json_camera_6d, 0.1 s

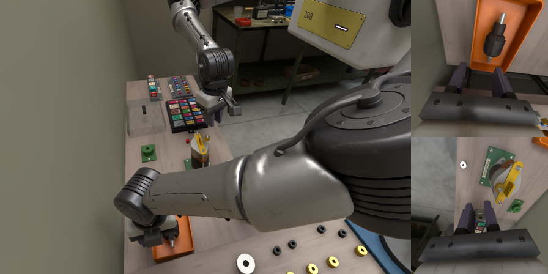R 23 -56 621, -2 73 69, -76 43 -48, 21. L -113 227 468, -2 73 69, 97 -14 18, 50. Base. Camera 591, 3 -73 -69
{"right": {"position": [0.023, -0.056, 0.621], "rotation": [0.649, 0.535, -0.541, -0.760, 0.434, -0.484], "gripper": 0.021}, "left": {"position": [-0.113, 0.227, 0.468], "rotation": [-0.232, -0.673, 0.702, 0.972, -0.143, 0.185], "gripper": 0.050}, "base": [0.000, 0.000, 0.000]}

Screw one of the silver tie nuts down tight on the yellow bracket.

{"right": {"position": [0.018, -0.056, 0.568], "rotation": [0.760, 0.460, -0.459, -0.649, 0.512, -0.562], "gripper": 0.000}, "left": {"position": [-0.113, 0.227, 0.467], "rotation": [-0.233, -0.674, 0.701, 0.972, -0.143, 0.185], "gripper": 0.050}, "base": [0.000, 0.000, 0.000]}
